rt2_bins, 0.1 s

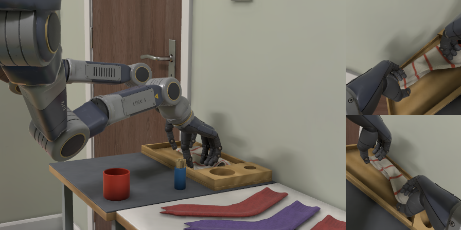R 667 -8 30, 9 4 -100, 99 -8 8, 29, tips 15 25 124, 21 68 125, 4 68 125, -13 69 122, -27 71 109. L 745 133 37, 5 -8 -100, -93 36 -7, 30, tips 15 -24 125, 21 -68 126, 4 -69 125, -13 -69 122, -28 -71 109. Base. Camera -304 -987 413, 66 73 -19, 74 -67 1

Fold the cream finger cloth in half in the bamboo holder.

0 128 128 125 126 129 128 178 128 128 128 128 128 128 128 128 128 128 128 128 128 128 128 129 128 124 128 128 128 176 128 128 128 128 128 128 128 128 128 128 128 128 128 128 128 128 128 128
